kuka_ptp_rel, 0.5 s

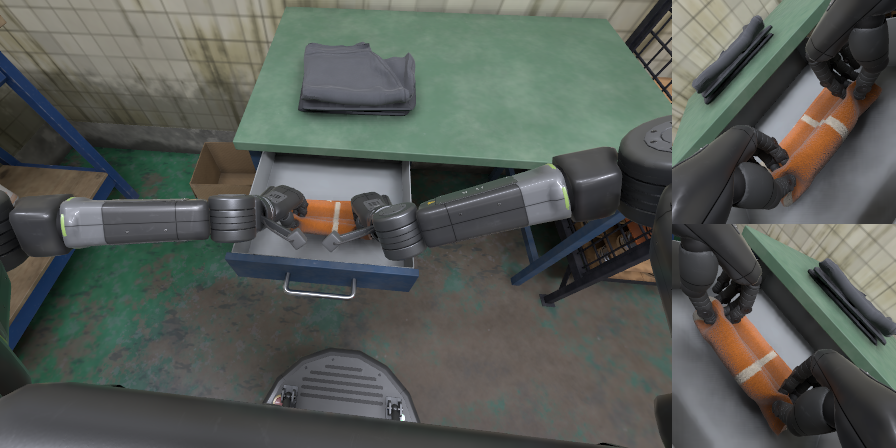R joints 89 22 -121 112 23 -62 101, 440 -10 754, 9 2 -100, 94 34 9, 0, tips 17 44 123, 17 61 126, 2 57 124, -12 50 121, -27 55 110. L joints 67 51 -96 120 19 -55 70, 440 141 754, 9 -2 -100, -93 34 -9, 5, tips 18 -46 123, 22 -67 126, 4 -66 125, -12 -57 120, -28 -62 109. Torso joints 250. Base. Head 6 54. Camera 102 8 1324, 51 6 -86, 10 -99 -1

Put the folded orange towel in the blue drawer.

R: PTP_REL {A1 -1.18, A2 0.04, A3 -0.14, A4 -0.61, A5 0.41, A6 0.97, A7 -0.25}
R: GRIP(0.3)
L: PTP_REL {A1 -0.83, A2 -0.32, A3 -0.37, A4 -0.76, A5 0.69, A6 0.37, A7 -0.28}
L: GRIP(0.0)
